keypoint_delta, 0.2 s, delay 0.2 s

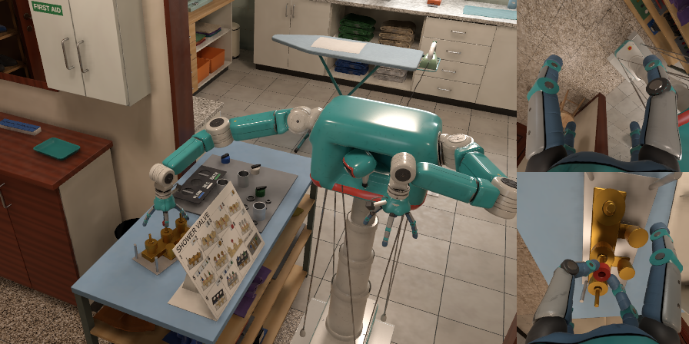R -323 1224 1492, -1 100 0, 26 0 -97, 19, tips 0 -15 123, 80 0 120, 0 17 123, -80 0 120. L 414 958 1155, 0 100 0, -91 0 41, 126, tips 0 73 123, 73 0 123, 0 -73 123, -73 0 123. Base. Camera 1348, 1 55 83, 100 -2 0

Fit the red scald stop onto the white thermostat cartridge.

R500528500504500486496500515t500505498i500500500m500493497r500500500 L500500500r500500500
